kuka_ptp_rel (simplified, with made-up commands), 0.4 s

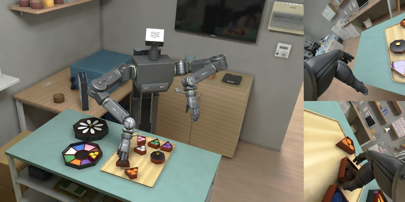R joints 95 48 -120 92 45 -60 81, 603 -321 41, -2 -20 -98, 95 -32 5, 65, tips 12 0 105, 20 78 105, 5 78 105, -9 34 56, -18 33 50. L joints 121 35 -114 112 74 -67 82, 530 92 235, 0 0 -100, -100 0 0, 81, tips 13 10 103, 18 -89 104, 3 -90 105, -11 -90 102, -24 -88 86. Torso joints 701. Base. Camera 1892 -610 1143, -83 28 -48, 29 96 6

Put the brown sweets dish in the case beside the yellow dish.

R: PTP_REL {A1 -0.58, A2 -0.19, A3 0.08, A4 -0.40, A5 -0.37, A6 0.28, A7 0.25}
R: GRIP(52.3)
R: SET_thumb({thumb_x 0.1, thumb_y 5.3, thumb_z 0.0})
R: SET_index({index_x 0.0, index_y -4.7, index_z 0.0})
R: SET_middle({middle_x 0.0, middle_y -5.3, middle_z 0.0})
